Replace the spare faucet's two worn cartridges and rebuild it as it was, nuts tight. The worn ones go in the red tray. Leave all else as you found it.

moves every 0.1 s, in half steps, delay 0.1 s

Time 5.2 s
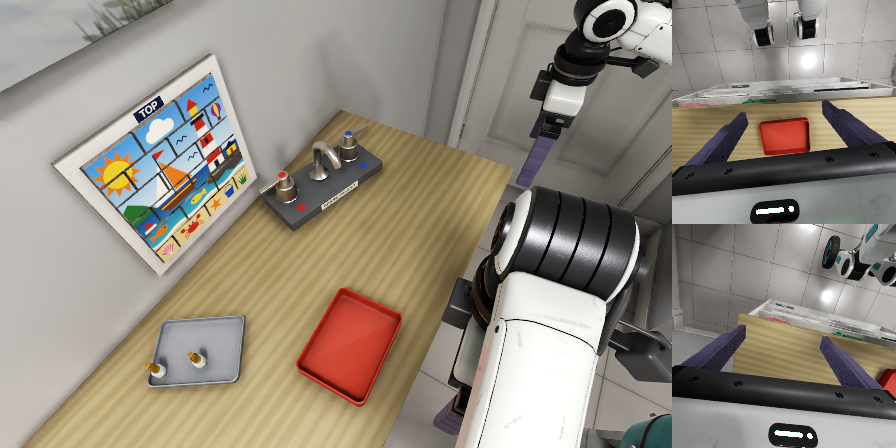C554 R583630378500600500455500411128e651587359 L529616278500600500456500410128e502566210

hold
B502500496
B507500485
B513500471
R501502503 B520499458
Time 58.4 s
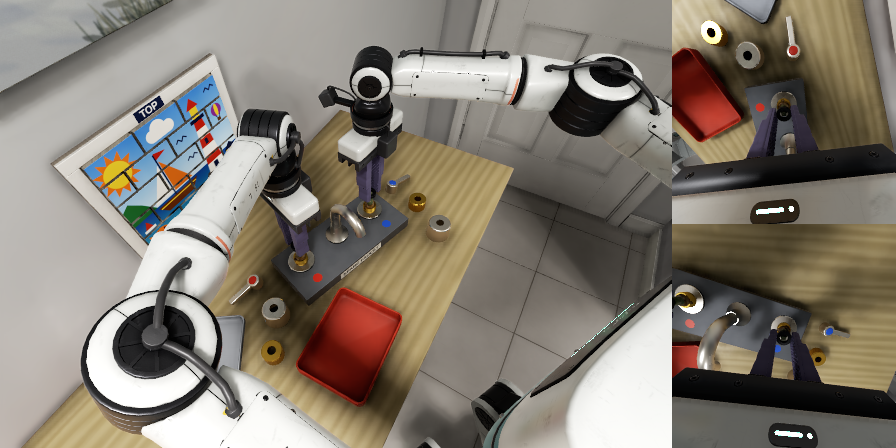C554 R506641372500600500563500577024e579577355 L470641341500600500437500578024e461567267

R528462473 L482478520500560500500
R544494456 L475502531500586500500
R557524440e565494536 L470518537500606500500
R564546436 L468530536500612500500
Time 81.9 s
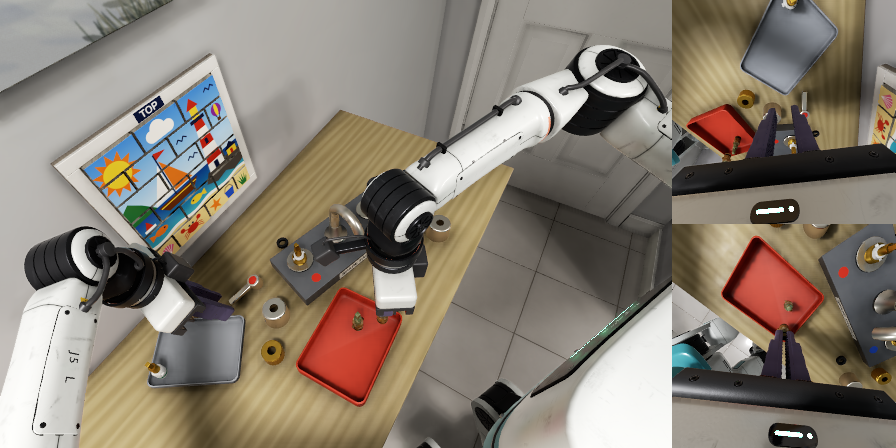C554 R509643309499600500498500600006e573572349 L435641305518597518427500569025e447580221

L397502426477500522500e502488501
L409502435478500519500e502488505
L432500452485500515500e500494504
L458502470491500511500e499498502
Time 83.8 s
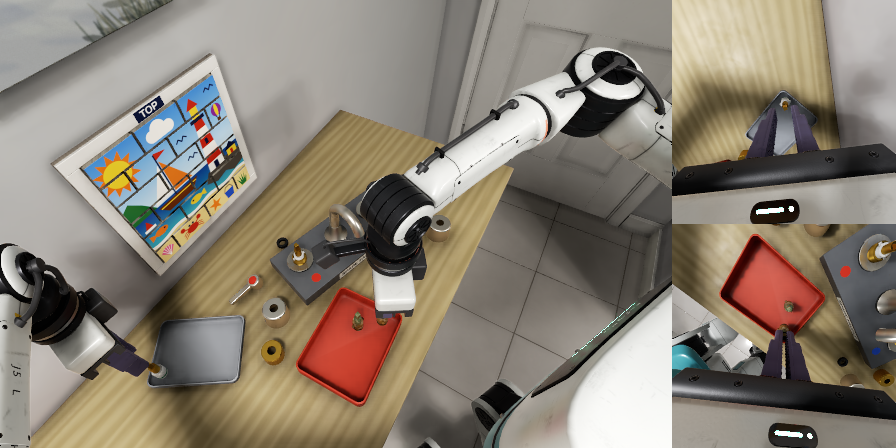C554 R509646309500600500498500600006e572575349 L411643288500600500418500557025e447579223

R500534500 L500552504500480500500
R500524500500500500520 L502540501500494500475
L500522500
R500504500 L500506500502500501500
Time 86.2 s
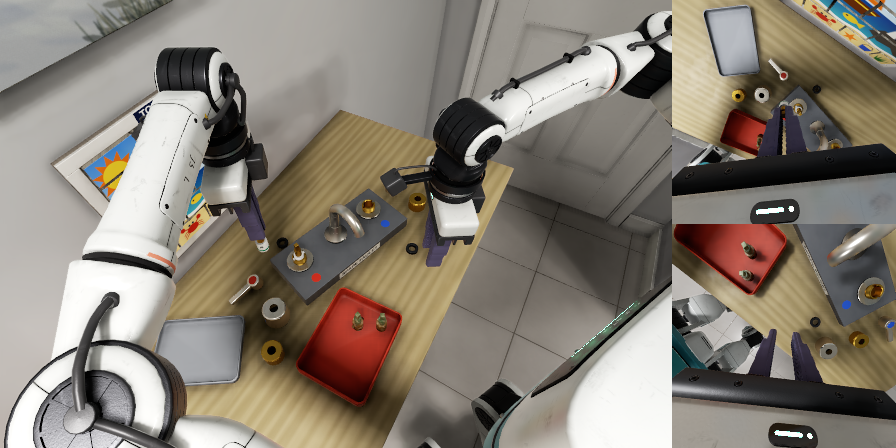C554 R533639334499600500498500600026e604572366 L463617336500600499499501600006e461564265

R538502541 L589486584502554501500
R530500531 L590492582502554501500
R521500522 L588504581501554498500
R511500514 L588516581501552498500
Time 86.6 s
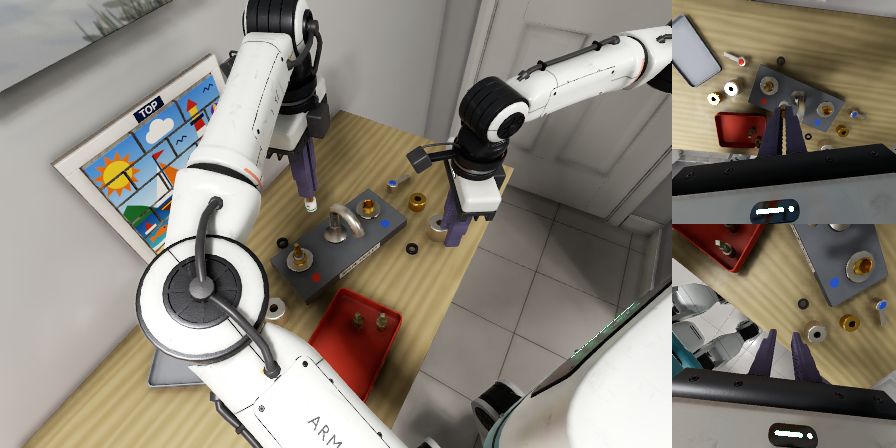C554 R541639342499600500498500600026e613573368 L484615354500600499540501592006e477564283

L583536579502550501500
R502500501 L576556571504546502500
L555578553502534501500
L535588535502522501500
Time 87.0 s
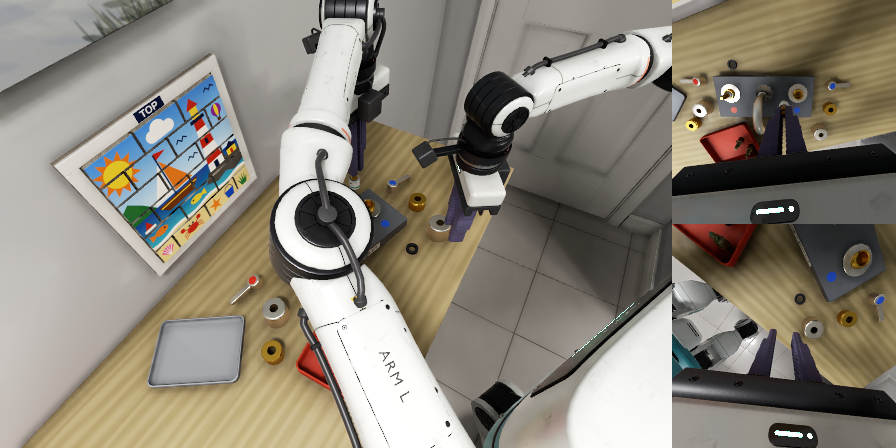C554 R542639344500600500498500600026e613573368 L502625369500600499570500571006e495571297

L518572519503512499500
L506548507
L500522500
L498506499
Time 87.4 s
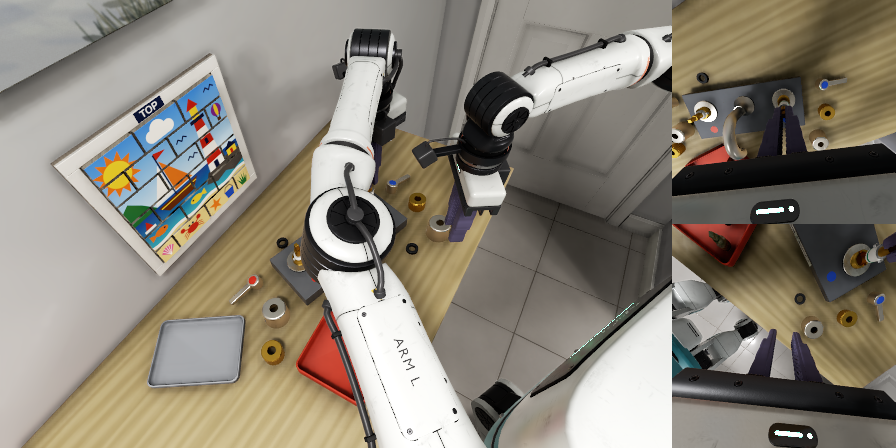C554 R542639344500600500498500600026e613573368 L505639373500600500575500566006e495577298

hold
L500500500
hold
L503508499
L503518497
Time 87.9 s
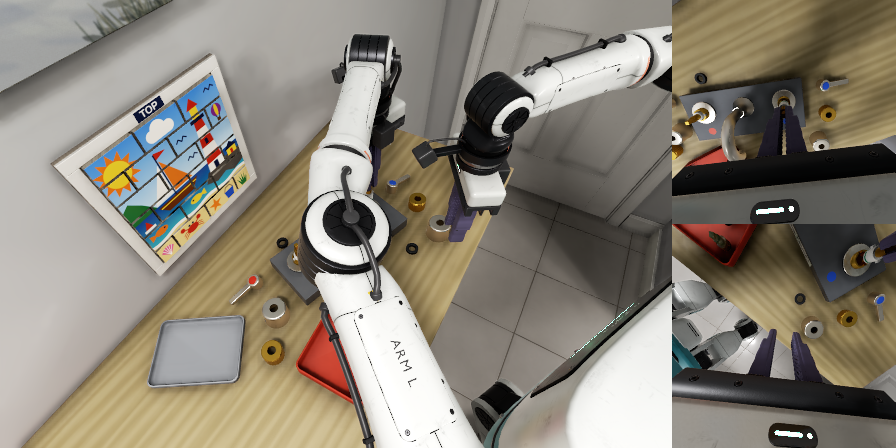C554 R542639344500600500498500600026e613573368 L505639373500600500575500566006e494577298

L501524498
L500524500
L500526500
L500534500
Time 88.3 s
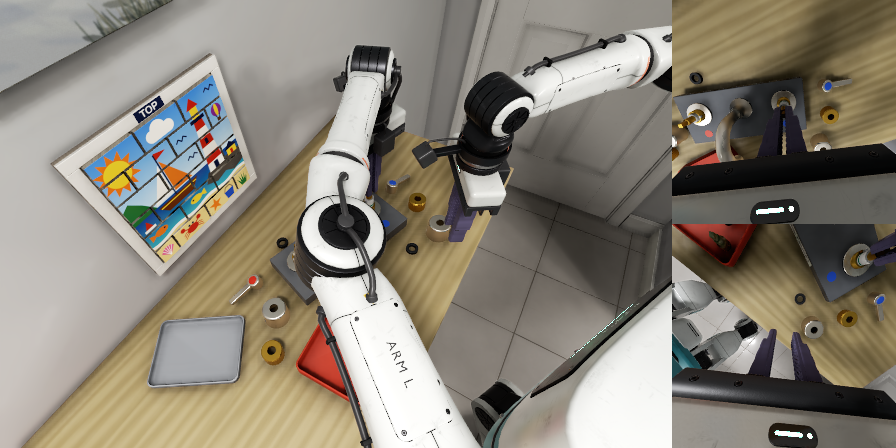C554 R542639343500600500498500600026e613573368 L505643372500600501575500566006e493579298

L500548500
L502554501
L502552501
L502550501
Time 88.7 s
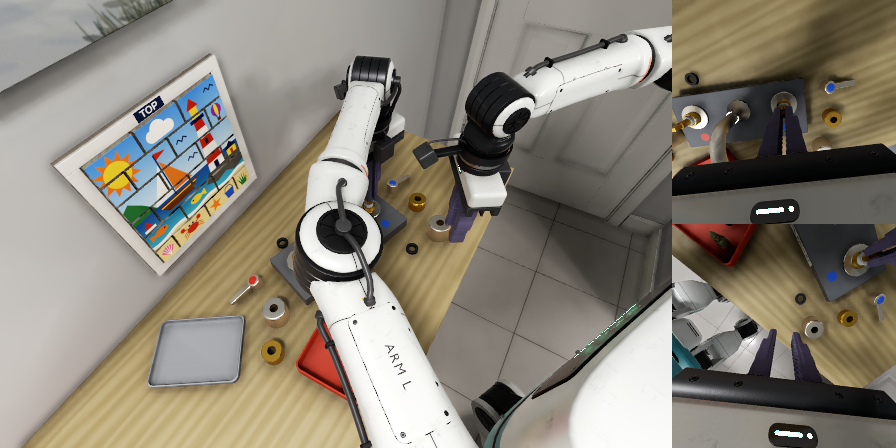C554 R542639343500600501498499600026e613573368 L505647372500600501575499566006e493581298

L502554501
hold
hold
R490510508498502499517 L500542500
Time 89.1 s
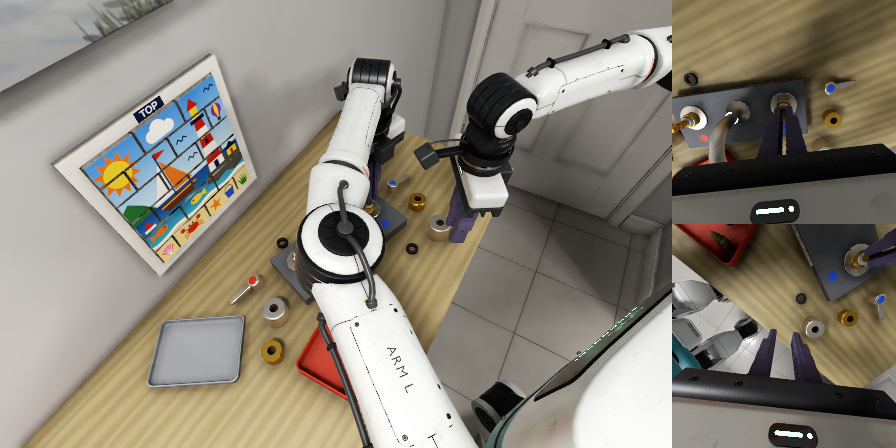C554 R543639343499600501498499600026e613573368 L505647373500600502575499566006e493581298

R481522513498506499500 L500530500
R465540519498510499500 L503516499
R452554524500512500500 L503506499496500498516
R447560525500516500500 L503504499
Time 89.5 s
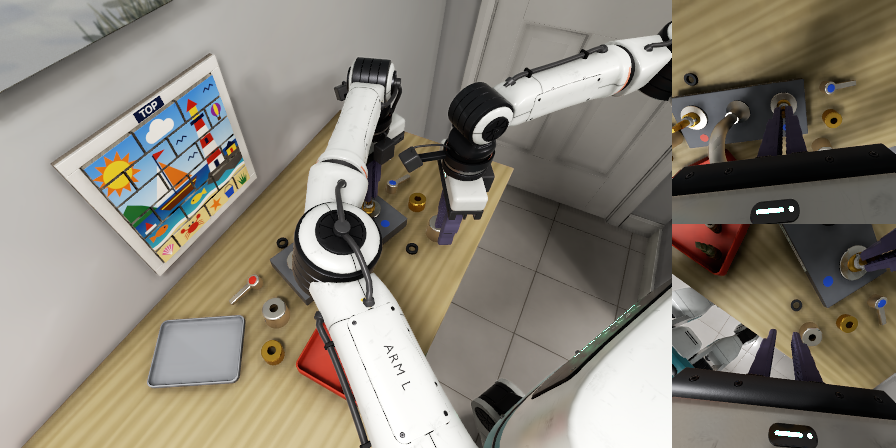C554 R536647347500600500505500600043e608577368 L505647373500600501575500566006e493581298

R451556522500516500500
R462542516502510501500e468512492
R475526511502506501500e478508495
R489510506e490506498
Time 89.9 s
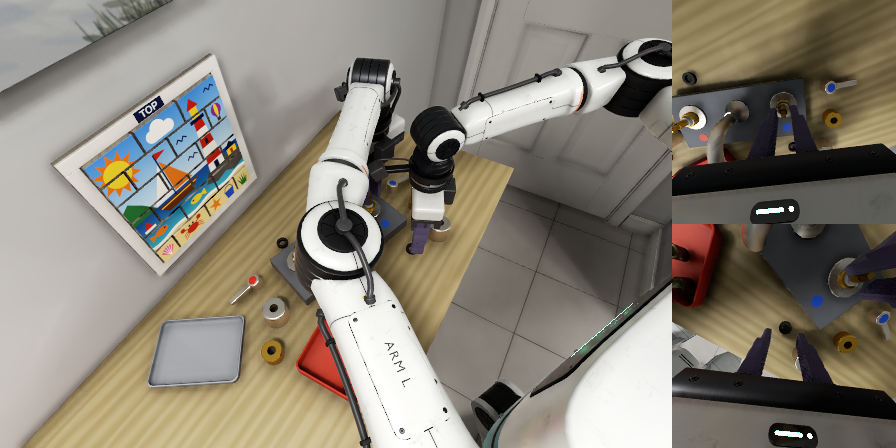C554 R527656350501600500513500599043e600582367 L506647372500600500575500566022e493581298

R497504501
hold
L499496502
L499484502
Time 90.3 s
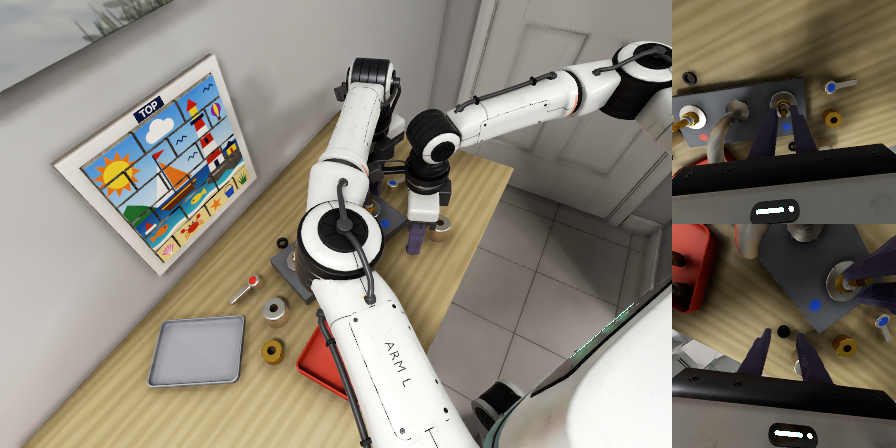C554 R527657350500600500514500599043e600582367 L506647373500600500575500566022e493581299

L498466499500502500521
L487444494
L468436488
L437456478500502500500
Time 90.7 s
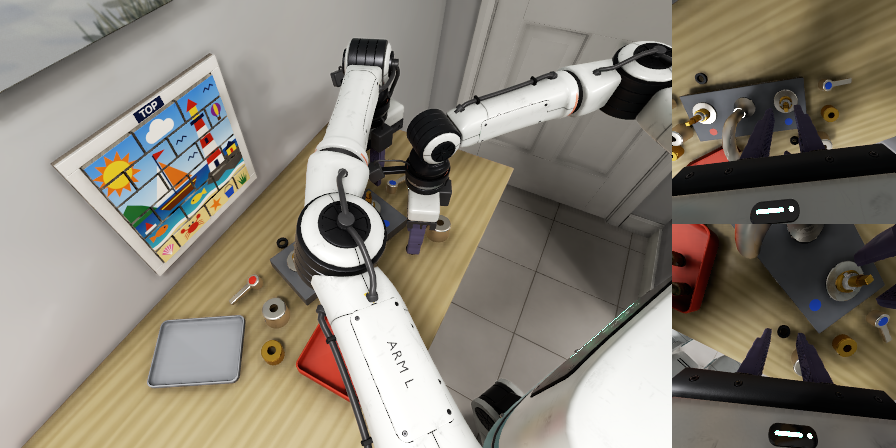C554 R527657351500600500514500599043e600582367 L502636371500600500575500566043e492576297

L411486469500504500500
L394516463500506500500
L392536462500506500500
L395546461500506500500
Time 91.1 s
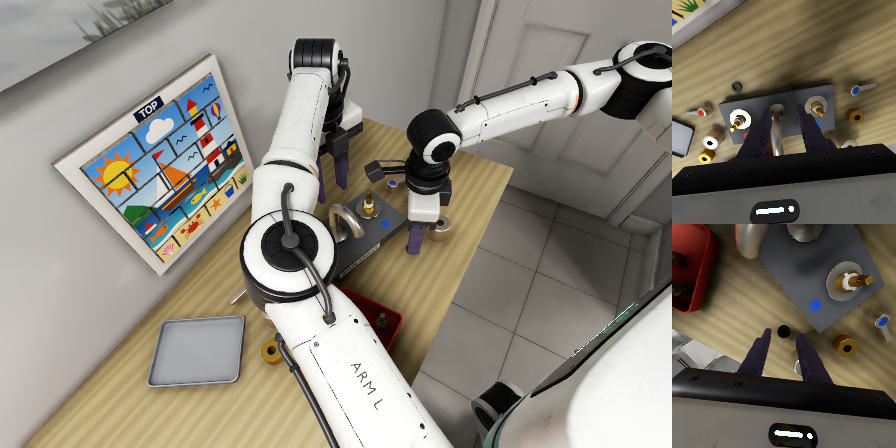C554 R527657350500600500513500599043e600582367 L480638364500600500578500563043e478577289

L398554463500506500500
L409564468
L426570474499502502500
L455558484499502502500
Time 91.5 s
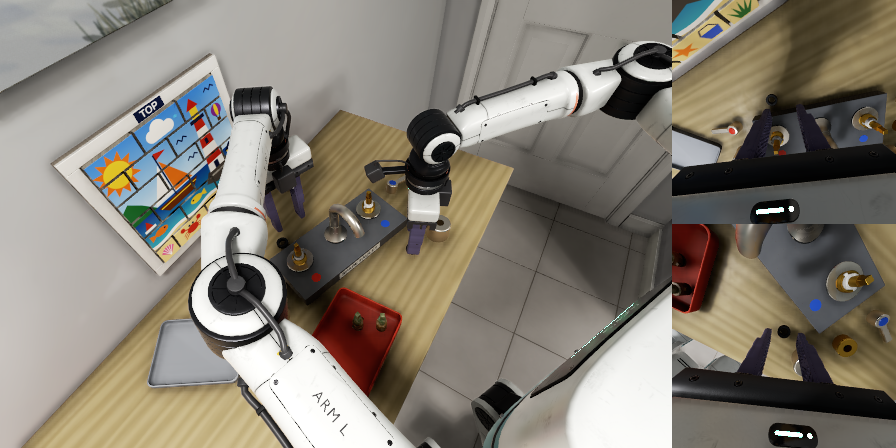C554 R527657350500600500514500599043e600582367 L460651357500600500580500560043e469584282

L481540494
L494520499
hold
hold
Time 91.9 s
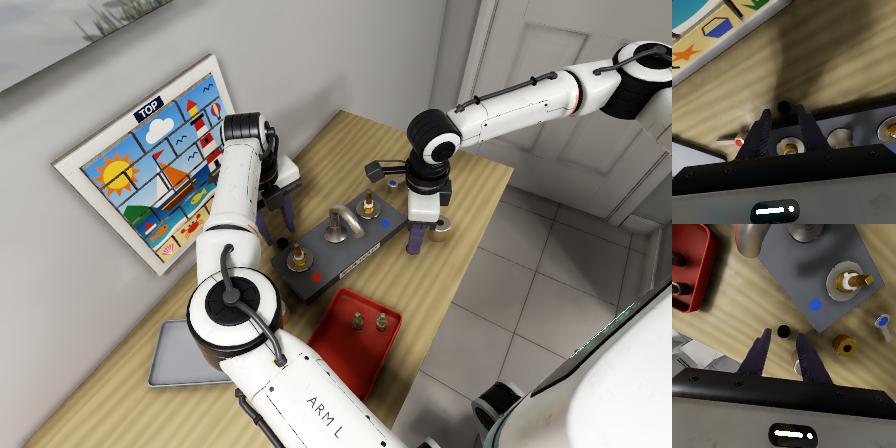C554 R527657351500600500514500599043e600582367 L458657356500600500580500560043e468586282

hold
R500516500 L503516499
R500532500 L503532499
R500538500 L501538498
R499534502499500502460 L500534500500500500460
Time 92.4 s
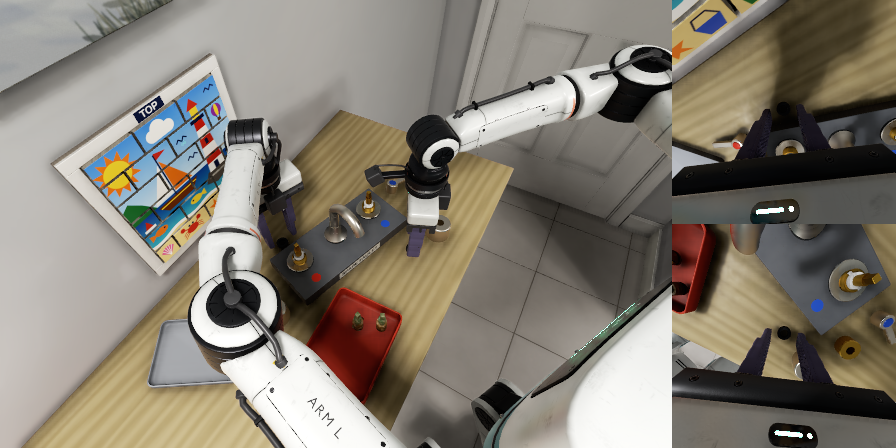C554 R527661351500600500513500599043e599585367 L458661356500600500580500560043e468589282

R502520501500500500460 L501522498500500500460
R502506501500500500460 L500506500500500500460
R500500500500500500460 L500498500
R500500500500500500476 L502500501500500500472
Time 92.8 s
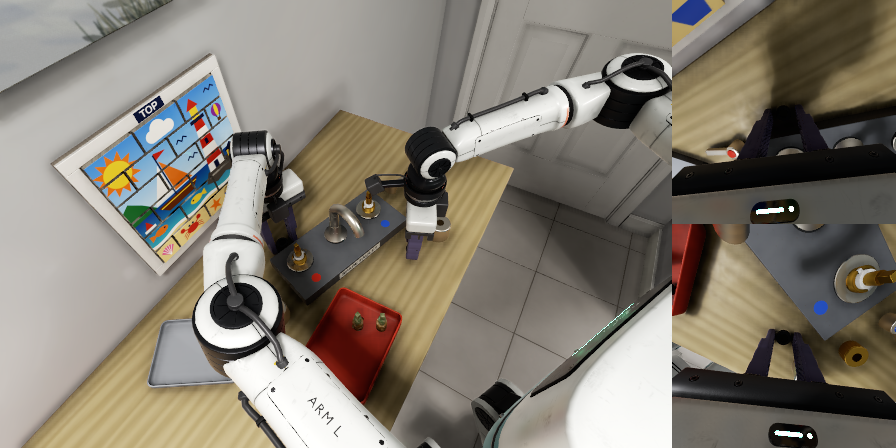C554 R527665351500600500513500599024e599586367 L458665356500600500580500560024e468590282

hold
R500498500 L500498500
R498484499 L500484500
R497464501500502500500 L501466498
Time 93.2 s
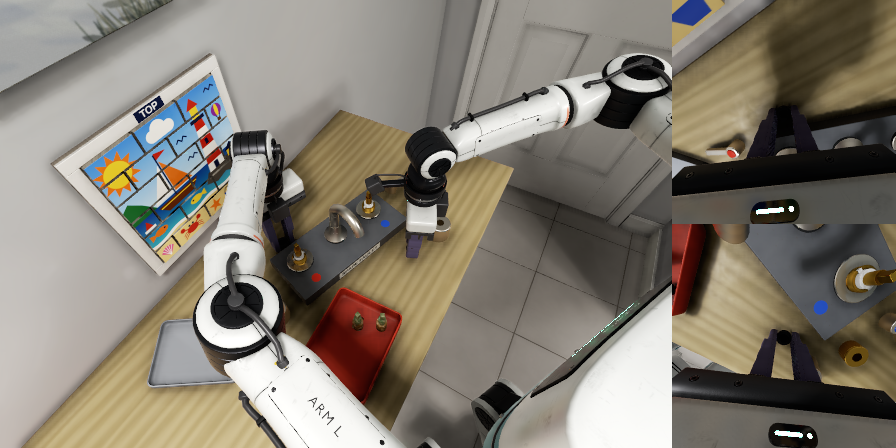C554 R527664351500600500513500599024e599586367 L458665356500600500580500560024e468590282

R488436512500508500500e496462494 L505440494500494500500e493462490
R475414526500516500500 L511418485500482500500
R454416545500526500500 L524414467500462500500
R436432564500536500500 L537424451501446498500
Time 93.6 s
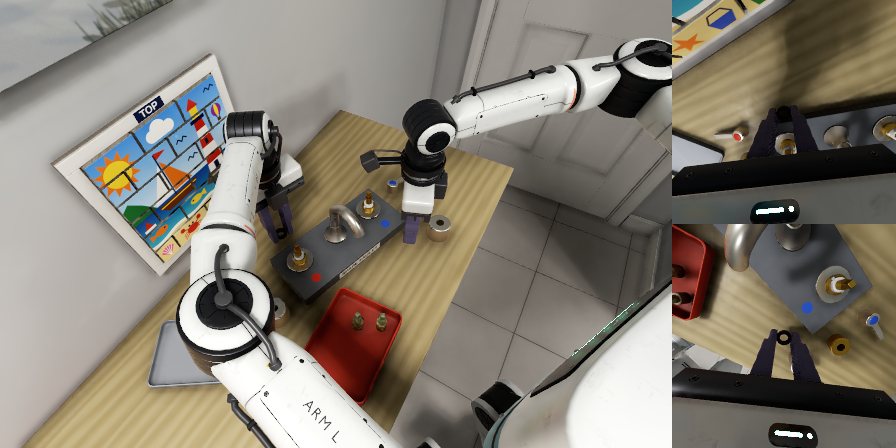C554 R523649355500600500522500597024e596578365 L460650354499600500573500568024e464580277

R429454571502540501500 L542444446499440497500
R430472569502538501500 L540464450497440497500
R448488553502530501500e438498461 L529486465498456499500
R467496534504518502500 L516502479498476499500
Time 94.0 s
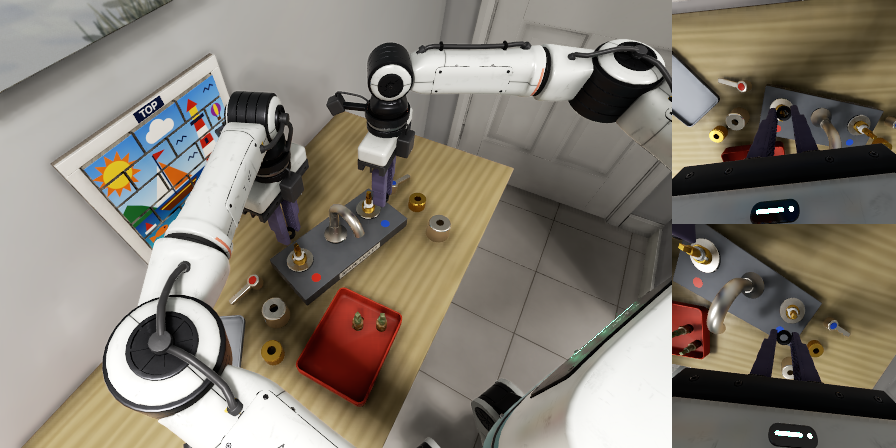C554 R508640369500600498549501587024e581577357 L468639343500600501538500592024e459574267

R486498518504508502500 L507506490498490499500
hold
hold
R500502500
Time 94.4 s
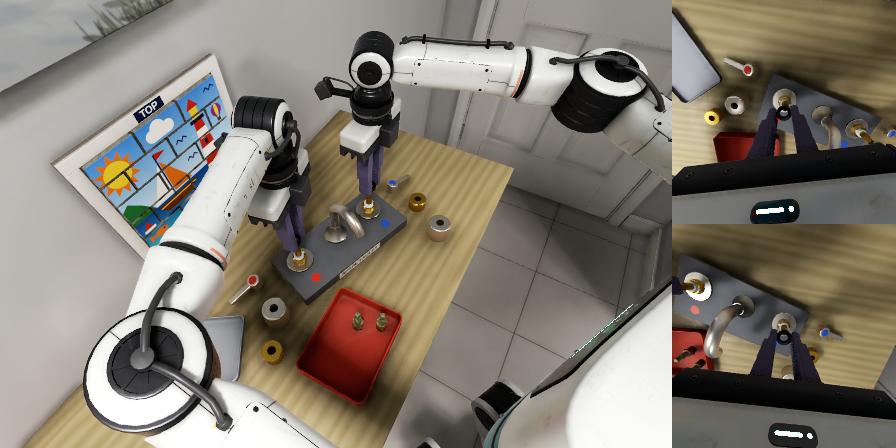C554 R506640372500600500554500584024e579577355 L470640341500600500531500595024e458574267

R498504499 L502504501
R497514501 L501514503
R497526501 L499526502
R497536501 L499536502
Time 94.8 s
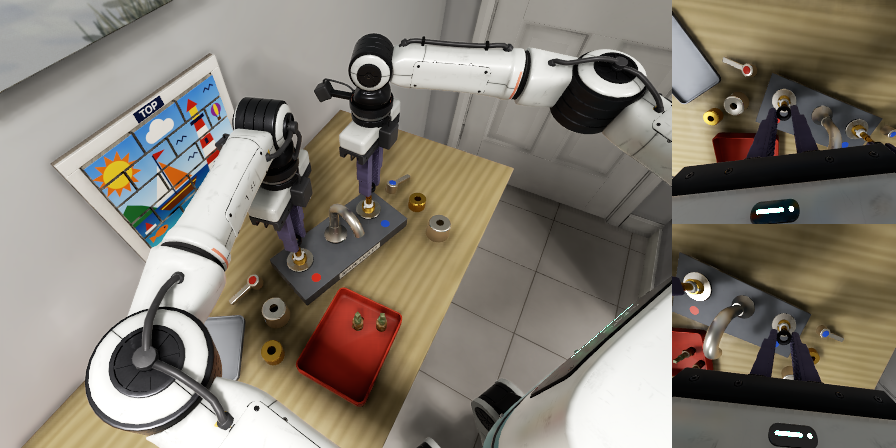C554 R505642373500600500554500584024e578579355 L470642341500600500532500595024e458575267

R498540499 L500540500
R500540500 L500538500
R500532500500500500517 L500532500500500500516
R500518500 L500518500
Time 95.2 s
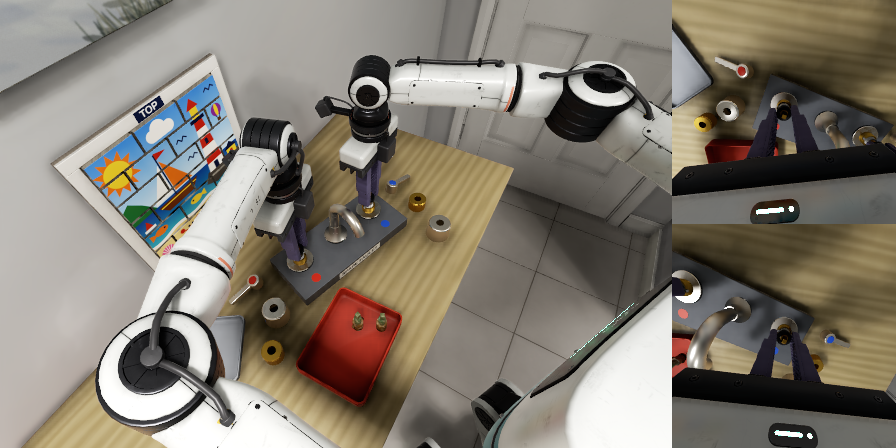C554 R505650373500600500554500584024e578583356 L470650341500600500532500595024e458579267

L500506500
R500502500
hold
hold
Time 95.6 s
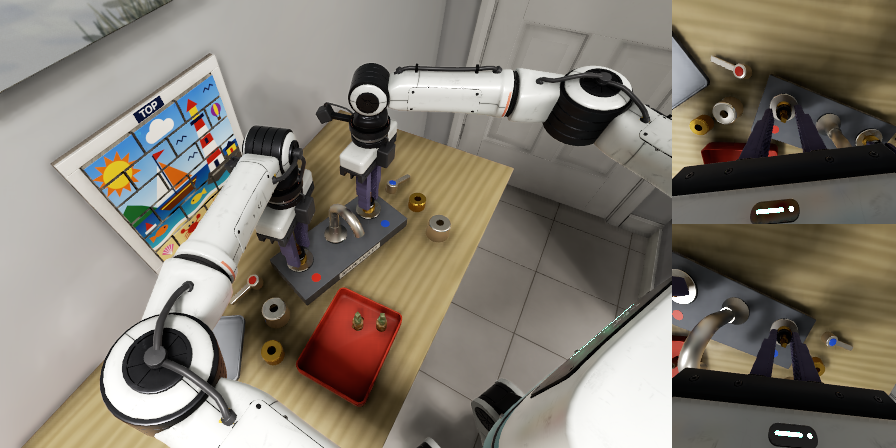C554 R505651373500600500554500584024e578583356 L470652341500600500532500595040e458579267

hold
hold
R500498500 L500496500
R500488500 L500484500
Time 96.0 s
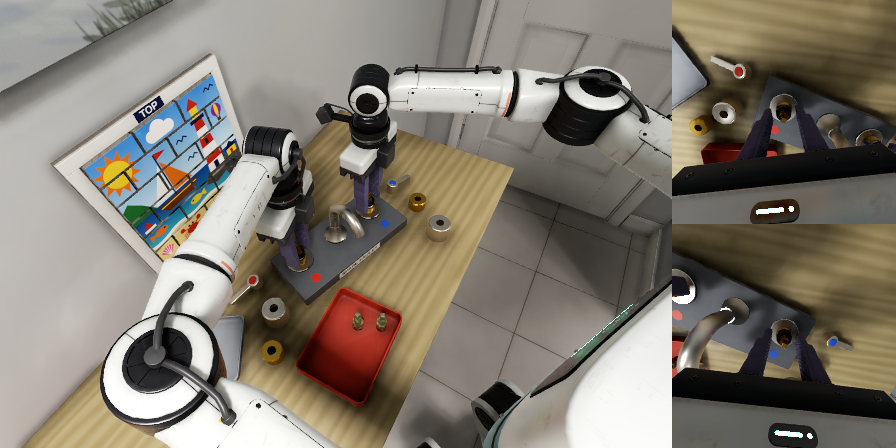C554 R505652372500600500554500584041e578583356 L470652341500600500532500595040e458579267

R500476500 L500468500500500500516
R500458500 L499450497500498500500
R502444501500500500515e501466494 L498444490500494500500
R512452503 L493460466500482500500
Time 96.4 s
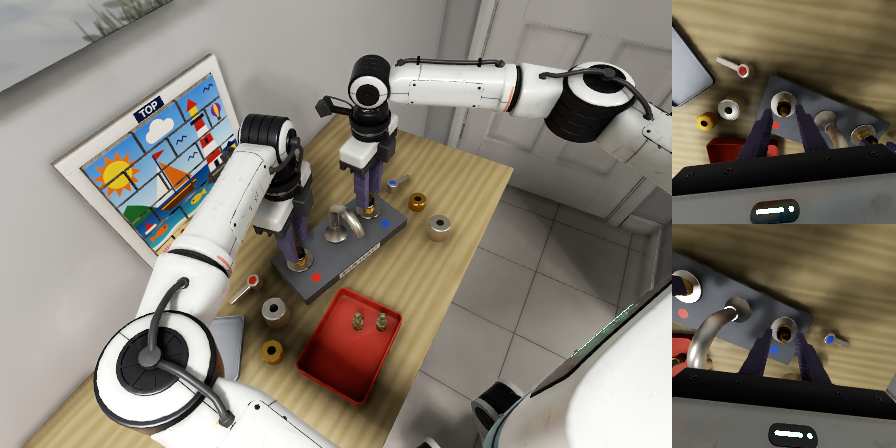C554 R505645373500600500554500584041e578579355 L470643341500600500530500595040e458575266

R525470507 L488484440500470500500
R545496512 L481510415500458500500e465494416
R562520517500502500500 L478528398500450500500
R574540520 L478538392499446497500
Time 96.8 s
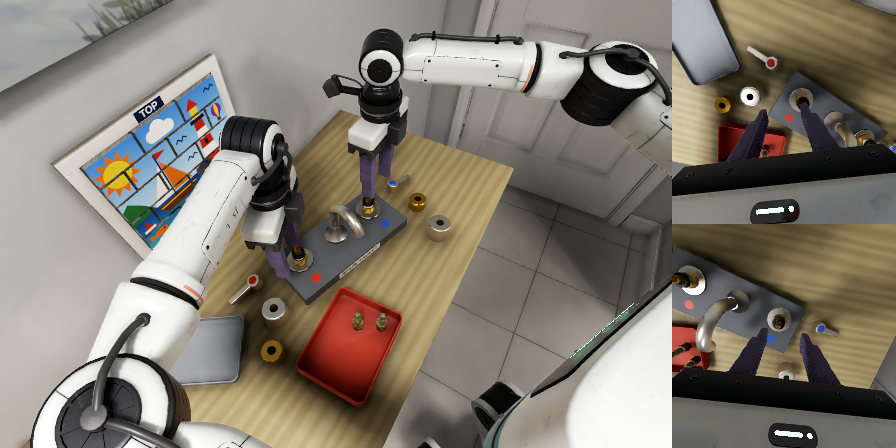C554 R513640375500600500554500584056e589577361 L466642326499600501505499600056e451574249

R576550521 L477544395499446497500
R569550518e566518529 L479544405498452499500
R557544515e553510519 L483540416497458501500
R542532510e538512513 L488530440498468499500
